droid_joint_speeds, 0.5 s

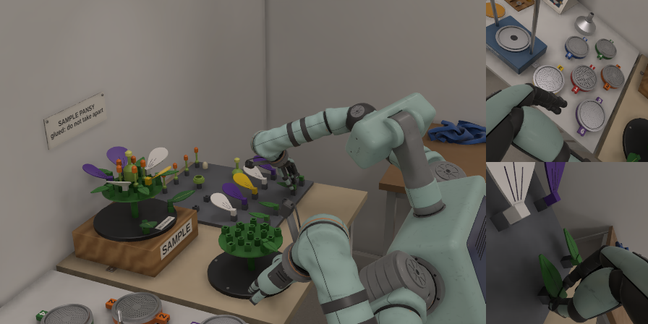R joints 126 62 -125 66 134 -117 141, 621 -425 802, -35 -1 -94, 4 -100 0, 3, tips 13 28 105, 13 51 106, 6 37 62. L joints 160 147 -78 134 -100 124 -108, 329 352 1038, 36 -80 -48, -52 -60 62, 81, tips 13 10 103, 18 -89 104, 3 -89 105. Torso joints 75. Base. Camera -77 1222 1680, 43 -81 -41, -89 -46 -3

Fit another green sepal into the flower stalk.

[0.24, 0.06, 0.03, 0.11, 0.02, -0.18, -0.10, 1.00, 0.000, 0.006, -0.001, 0.000, -0.004, 0.000, 0.000, 0.000, -0.005, 0.00, 0.00, 0.00, 0.00, 0.00, 0.00, 0.00, 0.00, 0.000, 0.000, 0.000, 0.000, 0.000, 0.000, 0.000, 0.000, 0.000, 0.000, 0.000, 0.000, 0.000]
